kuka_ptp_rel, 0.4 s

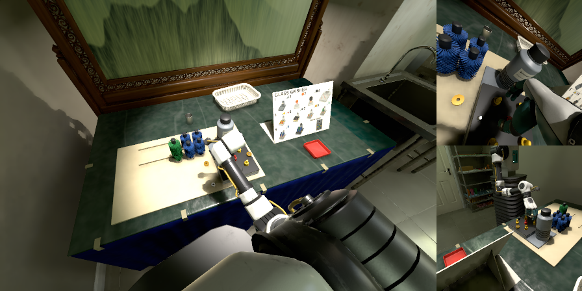R joints 7 12 102 -8 -77 34, 467 -347 111, 0 0 -100, 84 -54 0, 51, tips 15 14 124, 24 80 125, 6 79 125, -9 40 66, -22 39 59. Torso joints 396. Base. Head -32 49. Camera 63 -45 745, 55 -34 -76, -52 -85 0

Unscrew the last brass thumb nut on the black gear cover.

PTP_REL {A1 0.12, A2 2.87, A3 -2.05, A4 -4.23, A5 -4.66, A6 14.37}
GRIP(50.4)
